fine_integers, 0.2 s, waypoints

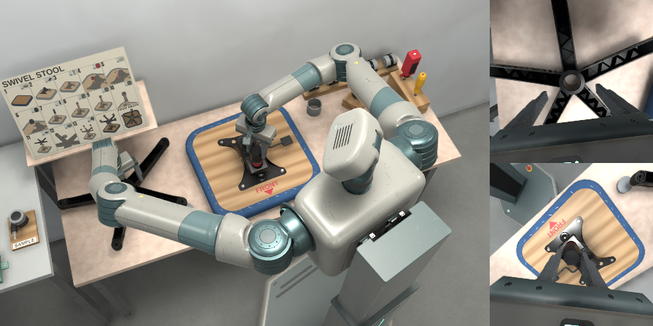R 501 -20 189, 0 0 -100, 89 45 0, 47. L 714 419 89, 0 0 -100, 1 -100 0, 122. Base. Camera -287 512 1784, 42 -26 -87, -58 -82 -4
50145,-1972,18869,16407,26786,5,4729,71357,41851,8931,31408,125,-59,12200,0,0,0

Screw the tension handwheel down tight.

47647,-1276,18784,16506,26762,9,3739,71279,41893,9002,31415,127,-37,12200,-12,-2,6
